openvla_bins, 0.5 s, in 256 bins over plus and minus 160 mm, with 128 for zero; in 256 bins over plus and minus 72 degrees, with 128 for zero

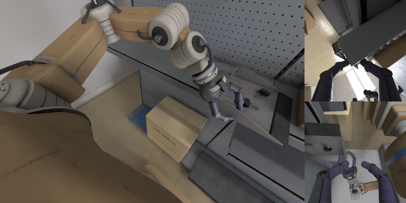R 304 65 200, -52 11 85, -67 56 -48, 30, tips 0 -24 146, 0 23 146. L 252 31 340, 70 66 28, 69 -72 -3, 25, tips 0 21 146, 0 -21 147. Camera 1274, 0 -66 -75

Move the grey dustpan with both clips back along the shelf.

128 128 128 128 128 128 61 128 128 128 128 128 128 128 128 128 128 128 128 15 128 122 128 128 133 128
